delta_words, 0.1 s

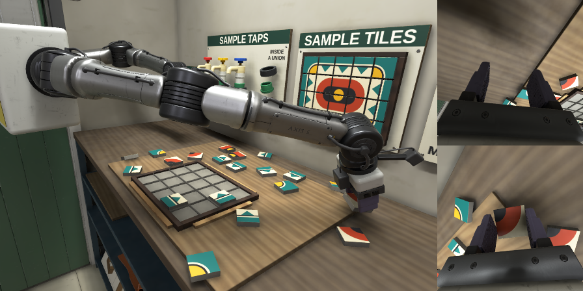R 329 292 524, 37 89 27, 8 26 -96, 47. L -168 228 1058, 0 100 0, 72 0 -69, 60. Base. Camera 352, 1 32 95, 100 -2 0

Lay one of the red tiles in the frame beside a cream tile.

R left 22 up 27 away 5 tipnear 2 ccw 8 tipleft 1 close 8 L right 0 B500500500
